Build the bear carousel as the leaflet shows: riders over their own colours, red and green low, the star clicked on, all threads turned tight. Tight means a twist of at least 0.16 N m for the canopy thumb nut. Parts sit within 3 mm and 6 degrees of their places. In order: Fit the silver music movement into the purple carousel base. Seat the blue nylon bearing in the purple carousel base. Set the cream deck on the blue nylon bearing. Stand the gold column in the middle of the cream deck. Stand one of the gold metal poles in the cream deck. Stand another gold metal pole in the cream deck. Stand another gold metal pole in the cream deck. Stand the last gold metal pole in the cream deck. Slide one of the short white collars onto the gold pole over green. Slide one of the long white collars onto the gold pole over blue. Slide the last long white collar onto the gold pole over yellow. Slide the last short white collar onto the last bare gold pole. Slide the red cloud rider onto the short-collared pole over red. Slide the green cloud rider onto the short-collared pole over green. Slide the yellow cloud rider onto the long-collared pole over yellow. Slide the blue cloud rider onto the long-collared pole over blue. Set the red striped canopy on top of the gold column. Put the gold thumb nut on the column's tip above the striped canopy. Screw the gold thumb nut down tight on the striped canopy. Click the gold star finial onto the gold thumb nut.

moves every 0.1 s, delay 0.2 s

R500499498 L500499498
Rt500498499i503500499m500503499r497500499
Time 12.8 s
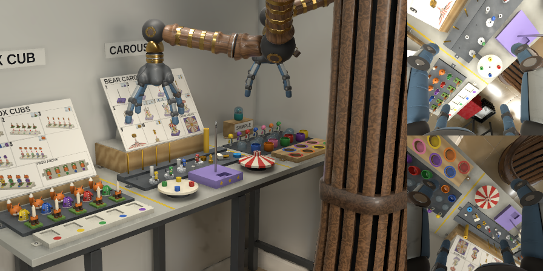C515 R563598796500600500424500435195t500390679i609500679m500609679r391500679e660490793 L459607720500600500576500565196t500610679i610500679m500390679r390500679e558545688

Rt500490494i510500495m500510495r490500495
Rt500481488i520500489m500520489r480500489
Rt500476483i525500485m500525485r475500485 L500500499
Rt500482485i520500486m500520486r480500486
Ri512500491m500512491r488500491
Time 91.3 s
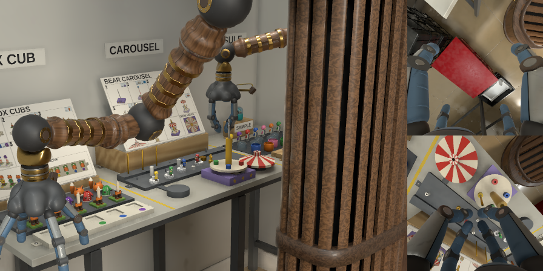C515 R516629766500600500424500435022t500479678i521500679m500521679r479500679e619532767 L408649544500600500575500566196t500610679i610500679m500390679r390500679e460592632

R451504514500517500500e449511497
R450505510501516500500e448509495
R449506505502516501500e447509492
R449507500502516501500e447509489
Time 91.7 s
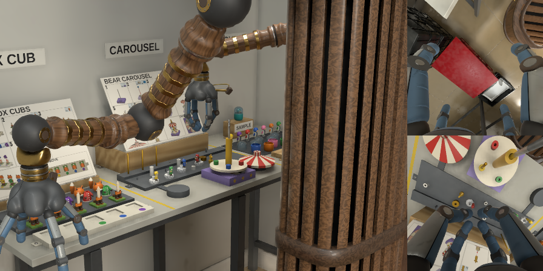C515 R495631774501600499410500455022t500479678i521500679m500521679r479500679e599534768 L407649544500600500575500566196t500610679i610500679m500390679r390500679e460592632

R450507495501516501500e447509486
R451508490501516501500e447509483
R454509486502516501500e450508481
R459510484502514501500r501500500e456508480
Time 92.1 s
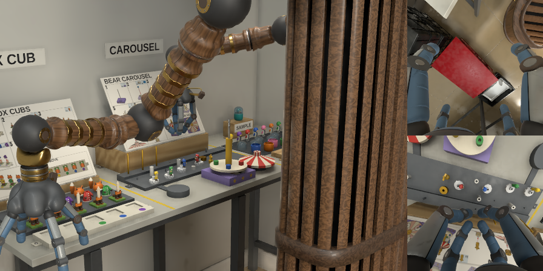C515 R472634774501600499402501479022t500479678i521500679m500521679r479500679e575538763 L407649544500600500575500566196t500610679i610500679m500390679r390500679e460593632

R470509486501509501500e466508482
R481508489501504501500e477507486
R492506494e489504492
hold
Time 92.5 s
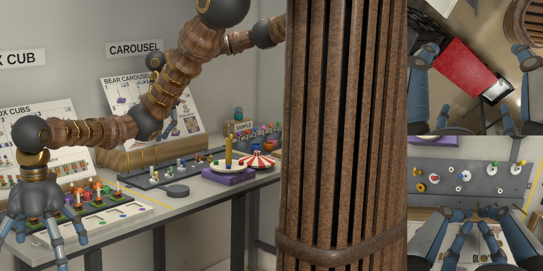C515 R456639768502600499400502496022t500479678i521500679m500521679r479500679e557541755 L407649544500600500575500566196t500610679i610500679m500390679r390500679e460593632

R502499501500500501500
hold
R502500500
R502507500500501501500
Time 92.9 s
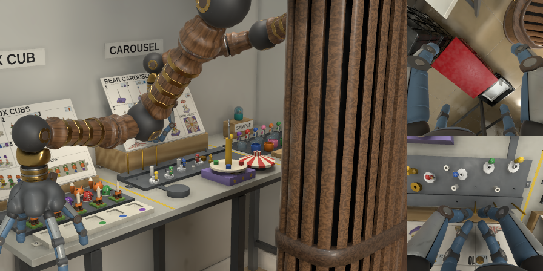C515 R454640767501600500400501497022t500479678i521500679m500521679r480500679e554542754 L408649544500600500575500566196t500610679i610500679m500390679r390500679e460592632

R502514500
R502518500
R501518500
R501514499
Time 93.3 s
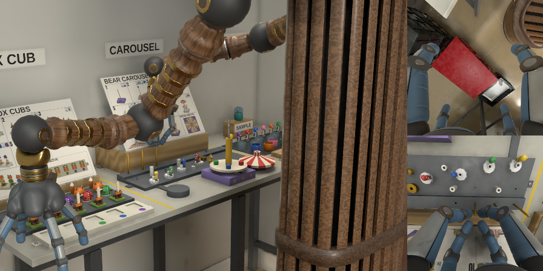C515 R454644767500600500400500498022t500479678i521500679m500521679r480500679e554544753 L407649544500600500575500566196t500610679i610500679m500390679r390500679e460593632

R501507499
hold
R502500500
Rt500502500i497500500m500497500r502500500
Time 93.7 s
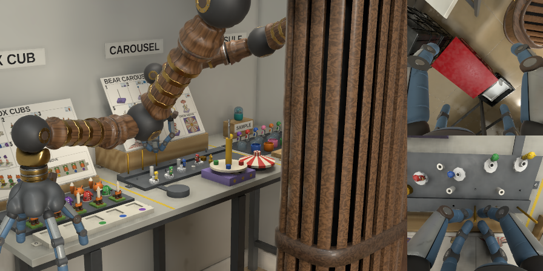C515 R454649767500600500400500497022t500479678i521500679m500521679r480500679e553547751 L407649544500600500575500566196t500610679i610500679m500390679r390500679e460592632

Rt500504500i495500500m500495500r505500500
Ri494500500
Rt500504501i494500500m500495500r505500500
Rt500504501i494500500m500495500r505500500
Rt500505500i494500499m500495500r505500500
